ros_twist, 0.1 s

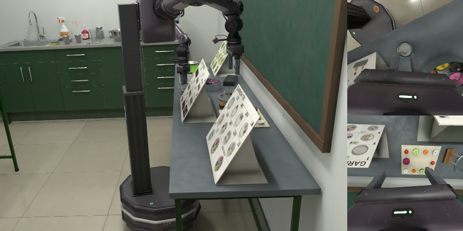R 358 -347 305, 2 -1 -100, 9 100 -1, 110. L 251 294 85, 0 0 -100, 64 77 0, 29. Base. Camera -225 -1865 684, 17 92 -35, 98 -20 -4

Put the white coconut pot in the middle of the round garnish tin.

right_twist: {linear: {x: 0.004, y: -0.001, z: -0.001}, angular: {x: 0.00, y: 0.00, z: 0.00}}
right_gripper: {position: 0.110}
left_twist: {linear: {x: 0.004, y: 0.001, z: -0.104}, angular: {x: 0.01, y: 0.02, z: 0.00}}
left_gripper: {position: 0.029}
cmd_vel: {linear: {x: 0.000, y: 0.000}, angular: {z: 0.00}}
